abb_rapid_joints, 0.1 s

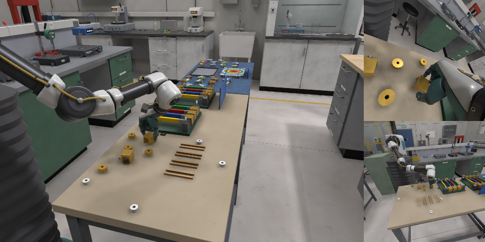R joints 28 31 64 64 -97 -90, 457 -383 885, 0 0 -100, 15 99 0, 30, tips 15 15 124, 15 78 125, 6 43 74, -10 40 66, -21 39 60. Torso joints 459. Base. Camera -246 -981 1381, 77 48 -43, 53 -85 -1
MoveAbsJ [28.2,31.3,64.4,64.3,-97.4,-90.1], vmax, fine, tool0;
g_MoveTo 30.2;
Set_thumb [14.8,15.5,124.2];
Set_index [15.4,78.0,125.4];
Set_middle [5.9,43.4,73.9];
Set_ring [-9.9,40.3,65.9];
Set_little [-21.5,38.6,59.8];
Set_torso [459.0];
Set_base [0.0,0.0,0.0];

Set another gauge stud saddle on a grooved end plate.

MoveAbsJ [28.1,31.4,64.5,64.4,-97.3,-90.0], vmax, fine, tool0;
g_MoveTo 25.3;
Set_thumb [14.8,20.4,124.3];
Set_index [14.3,73.0,125.5];
Set_middle [5.7,43.4,73.9];
Set_ring [-9.9,40.4,66.1];
Set_little [-21.3,38.6,59.8];
Set_base [-0.1,0.0,0.0];
